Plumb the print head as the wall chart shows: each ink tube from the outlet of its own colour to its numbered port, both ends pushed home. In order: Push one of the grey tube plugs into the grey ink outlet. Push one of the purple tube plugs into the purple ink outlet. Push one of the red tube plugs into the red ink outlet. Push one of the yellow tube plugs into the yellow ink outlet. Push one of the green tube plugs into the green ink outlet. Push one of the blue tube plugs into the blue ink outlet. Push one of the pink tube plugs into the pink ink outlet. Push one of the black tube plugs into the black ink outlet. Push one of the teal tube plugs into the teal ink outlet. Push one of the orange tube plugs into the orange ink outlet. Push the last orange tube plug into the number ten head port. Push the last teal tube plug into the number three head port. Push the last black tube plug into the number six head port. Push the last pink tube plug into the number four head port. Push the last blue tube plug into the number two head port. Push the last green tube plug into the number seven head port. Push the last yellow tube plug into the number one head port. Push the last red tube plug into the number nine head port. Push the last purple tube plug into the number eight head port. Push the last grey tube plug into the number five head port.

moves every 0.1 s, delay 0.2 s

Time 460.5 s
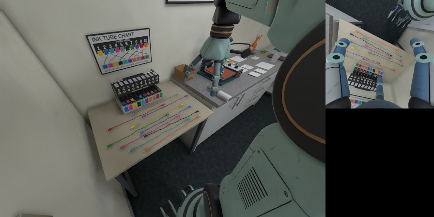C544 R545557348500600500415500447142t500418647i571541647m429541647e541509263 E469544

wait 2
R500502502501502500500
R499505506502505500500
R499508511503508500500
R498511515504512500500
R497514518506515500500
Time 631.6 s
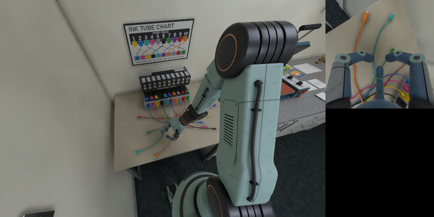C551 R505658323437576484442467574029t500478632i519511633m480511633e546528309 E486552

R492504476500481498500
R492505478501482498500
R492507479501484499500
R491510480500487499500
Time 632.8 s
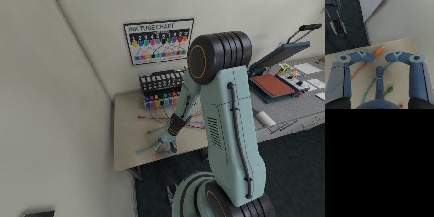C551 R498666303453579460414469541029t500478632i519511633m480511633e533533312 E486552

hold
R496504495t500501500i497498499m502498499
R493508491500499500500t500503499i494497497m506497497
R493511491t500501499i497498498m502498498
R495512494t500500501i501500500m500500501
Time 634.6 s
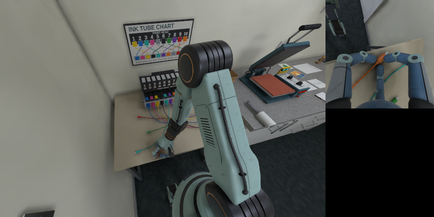C551 R495674300454579460413470540016t500485632i515508632m487509632e528539316 E486552

Rm503497501
Rt500504500i496498500m503497500
Rt500504500i495497499m503496500
Rt500501499i497498498m502497498
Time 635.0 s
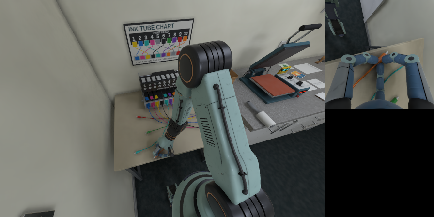C551 R495674300454579460414470540008t500489632i511506633m490507633e528539316 E486552

Rt500503497i494497495m504496496
Ri495497496
hold
Ri498499500
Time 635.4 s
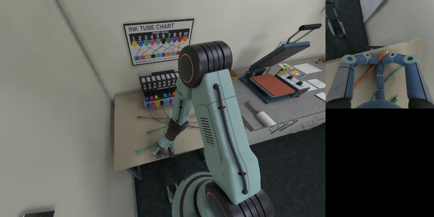C551 R495674300453579460414469540005t500489632i509505631m491507632e528539317 E486552

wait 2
R500499499
R500496499
R499492500t500503498m504495496
R500489500t500504498i498499499m505495496
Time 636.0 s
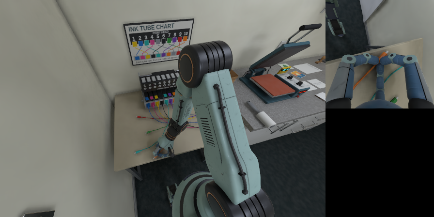C551 R495673300453579460414469540005t500489632i508505631m491507632e528539316 E486552

R500485500t500505497i497498499m506494495
R500483500i495497496m506495495
R500483500t500506497i494496496m507494495
R500485500t500506496i493496495m508494494
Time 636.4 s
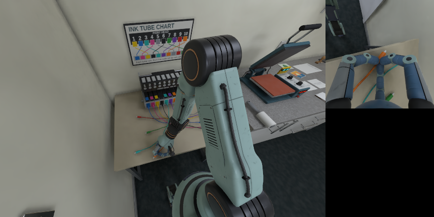C551 R495667300453579460414469540004t500490632i508504631m491506632e530533311 E486552

R500491500t500505497i496498498
Rt500507496i494497496m509494493
Rm509493493
hold
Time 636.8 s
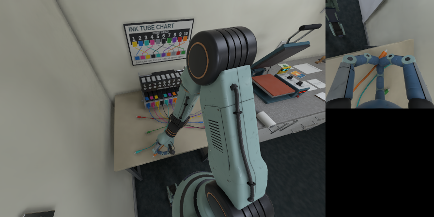C551 R495663300453579460414469540001t500491632i506503630m492506632e531530308 E486552

Rt500507495
R501497501i493496495m510493492
R503489505500501500500
R506481511500503500500
R511478518500507500500
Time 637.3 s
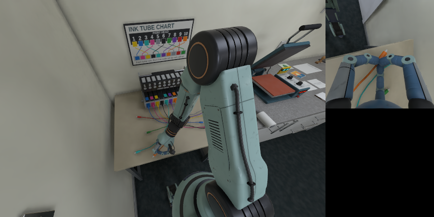C551 R495661301453579460414469541001t500491632i505503630m492506632e533528306 E486552

R514479524499511500500
R515483527499515501500
R516486528499517502500
R516488528499518501500
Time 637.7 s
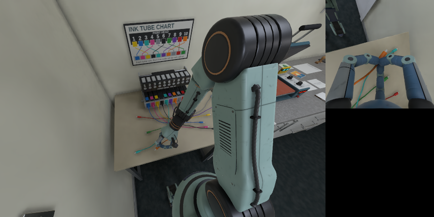C551 R500653309448578466420469552001t500491632i505503630m492506632e541523301 E486552

R516488529500519501500
R516489528500519501500
R517491528500518501500
R517491529500518502500
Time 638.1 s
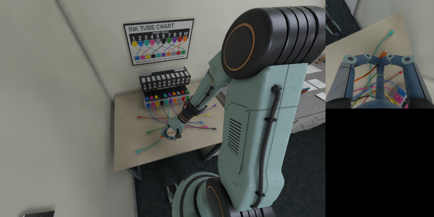C551 R507647324438577483441468574001t500491632i505503630m492506632e548520299 E486552

R517491529500519502500
R517492528500518501500
R517493528500518501500
R516493528501519501500
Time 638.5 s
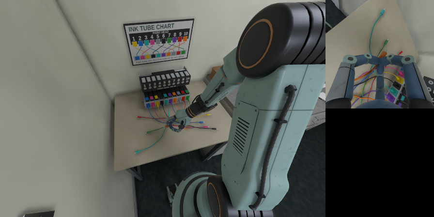C551 R515643337434575501464467587001t500491632i505503630m492506632e553519297 E486552

R517493529501519501500
R517493529501519501500t500509494i492495494m511492491
R517493529501519501500t500508495i493496495m510493492
R517494529501518501500
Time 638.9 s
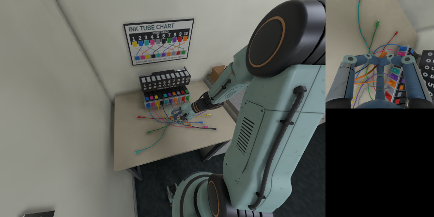C551 R522640350435574520491466594001t500491632i505503630m492506632e555518296 E486552

R517494529501518502500t500509494i492495494m511492491
R517495529501519501500t500508494
R517495529501519501500t500509493i491495493m512491490
R517495528501518501500t500510493i490494492m513490489
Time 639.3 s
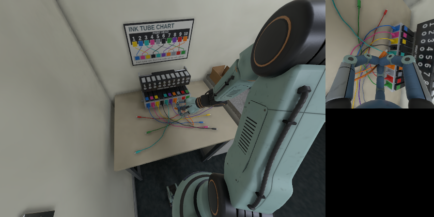C551 R530637364442572538518466592001t500491633i505503630m492506633e557518296 E486552

R517496528502518501500t500511492i489494491m514490488
R517496529502519500500
R517497529502519500500
R516497529502518501500
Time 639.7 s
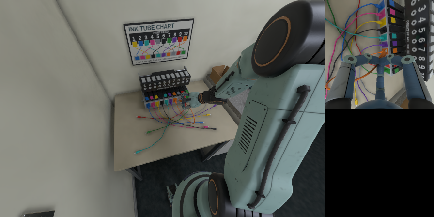C551 R537635375452570552540465585001t500491633i505503630m492506633e557519297 E486552

R516497529501518501500
R516497529501519500500
R516497530502519500500
R515499531502517500500
